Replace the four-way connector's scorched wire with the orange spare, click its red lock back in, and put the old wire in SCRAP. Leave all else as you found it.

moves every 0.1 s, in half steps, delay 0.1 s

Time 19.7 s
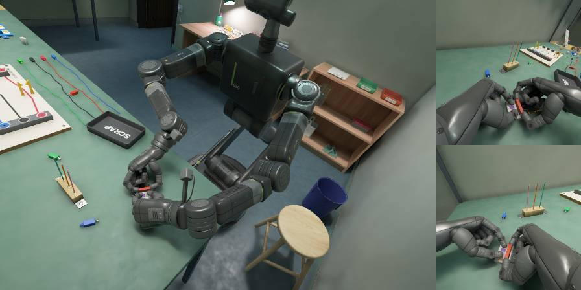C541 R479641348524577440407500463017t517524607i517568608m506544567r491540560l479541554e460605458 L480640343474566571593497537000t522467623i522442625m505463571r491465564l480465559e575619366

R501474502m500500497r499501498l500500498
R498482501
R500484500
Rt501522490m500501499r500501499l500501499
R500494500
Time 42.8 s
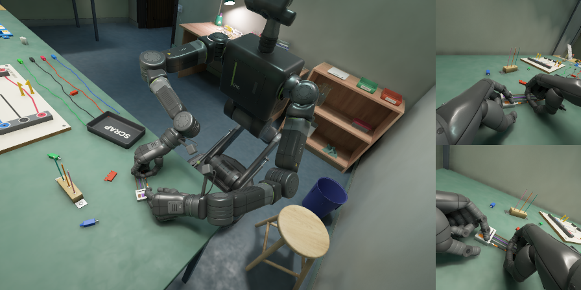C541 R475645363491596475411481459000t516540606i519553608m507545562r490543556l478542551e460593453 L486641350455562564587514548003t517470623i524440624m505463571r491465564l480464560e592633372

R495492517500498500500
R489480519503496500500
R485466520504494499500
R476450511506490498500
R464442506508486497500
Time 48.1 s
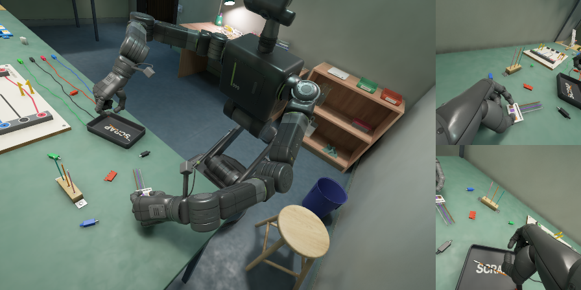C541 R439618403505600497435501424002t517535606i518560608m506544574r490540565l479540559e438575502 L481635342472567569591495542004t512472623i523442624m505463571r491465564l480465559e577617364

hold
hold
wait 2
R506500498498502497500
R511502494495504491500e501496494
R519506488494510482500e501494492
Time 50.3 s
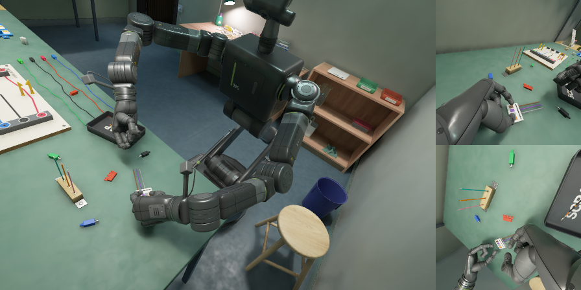C541 R463616368555515418472596499002t517535606i518560608m506544574r490540566l479539560e441574487 L481635342472567569591495542004t512472623i523442624m505463571r491465564l480465559e577618364

R478500453511576405500e509502470
R471500457513576406500e509502470 L501496502
R467508462512572409500e509504470
R463508466511572410500e511502471
R462510471510568413500e510502474
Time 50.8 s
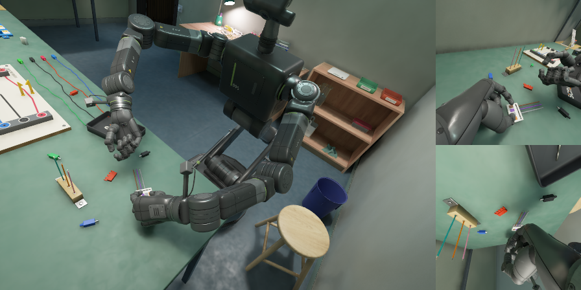C541 R454616356499501400552585500002t517535606i518560608m506544574r490540566l479539560e443573479 L481635342472567569591495542004t512472623i523442624m505463571r491465564l480465559e577618364

R464510477508564417500e510502474
R465514482507560421500
R466512483503556429500
R470512488503550436500
R473512491501546443500
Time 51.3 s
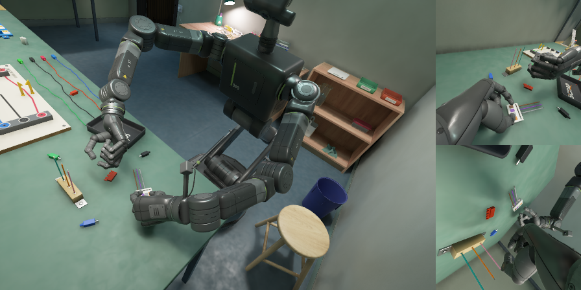C541 R444621351456523413586537466002t517535606i518560608m506544574r490540566l479539560e445573474 L481635342472567569591495542004t512472623i523442624m505463571r491465564l480465559e577617364

R477506493500540452500
R478506495498534458500
R483504495498526466500
R487504500499520476500
R493500501499512483500
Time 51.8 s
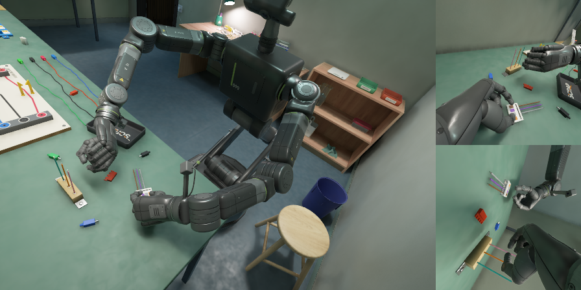C541 R437624349445543428580504441002t517535606i518560608m506544574r490540566l479539560e447573470 L481635342472567569591495542004t512472623i523442624m505463571r491465564l480465559e577617364

R498498501498506491500
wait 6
R500496503
hold
hold
hold
R499502498i500499499
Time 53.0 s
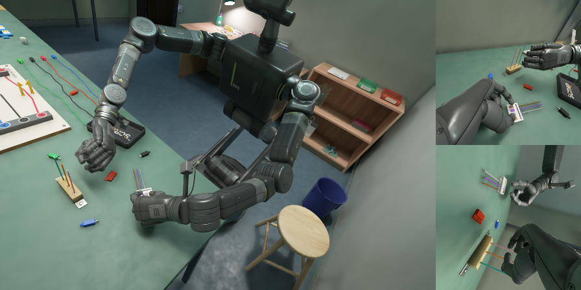C541 R437624349444545430578500437002t517535606i518560608m506544574r490540566l479539560e447573470 L481635342472567569591495542004t512472623i523442624m505463571r491465564l480465559e577617364

R493510495t501503499i501496498m500500499r500500499l500500499
R487520487t500501500i500498500m500500501r499500500l501500500
R482528481501500502500t500502499i500498499m500500501l500500499
R480526478t501506497i501495497m500500498r500500498l500501498
R480520478t500499500i500499500m500501500r501500500l500500501
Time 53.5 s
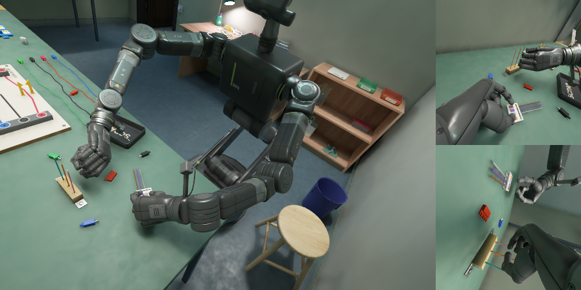C541 R434629346444546431578500437000t517537605i519557607m506543574r490540566l479539559e448578467 L481635342472567569591495542004t512472623i523442624m505463571r491465564l480465559e577617364

R481510479t500501500i500497500m500500499r500500499l501500500
R485504481t499497502i499503502m500500502r500500501l500500501
R490502487r500500501
R494500492t500499501l500500501
hold
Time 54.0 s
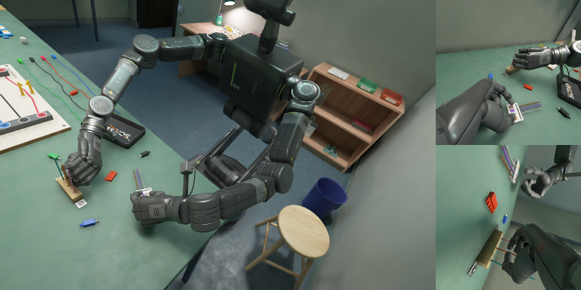C541 R430632341444545431578501437000t517537606i518557607m506544574r490540566l478539559e452584462 L481635342472567569591495542004t512472623i523442624m505463571r491465564l480465559e577617364

R498496501
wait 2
Rt500505500i500495500
R500496500
Ri501495500
Rt500501500i500498500
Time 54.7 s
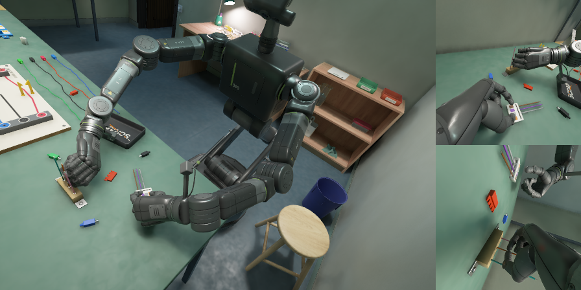C541 R429632341444545431578501437000t517540606i519555608m506543574r490540566l479539560e453585461 L481635342472567569591495542004t512472623i523442624m505463571r491465564l480465559e577617364

Rt501504497i501495497m500500499r500500499l500500499
Rt502512491i503488491m500500497r500500497l500500497
Rt503519486i504482486l501500497
Ri504482486m500500497r500500497
Rt504520486i505481485m500500497r500500497l501501498
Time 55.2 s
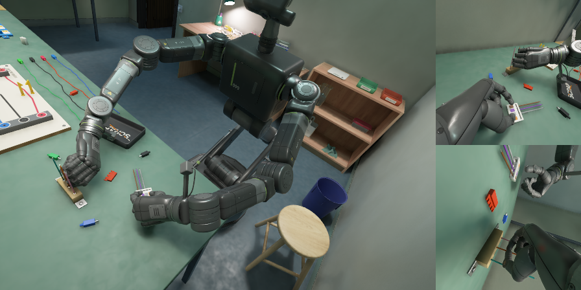C541 R429632341444545431578501437000t517541606i519554608m506544572r490540564l479539557e453585461 L481635342472567569591495542004t512472623i523442624m505463571r491465564l480465559e577617364

Rm500500497r500500497l500500498
R501494504m500500497r500500497l500500498
R501490504m500500497r500500497l500500498
R500480503
R501474502m500500497r500501498l500501498
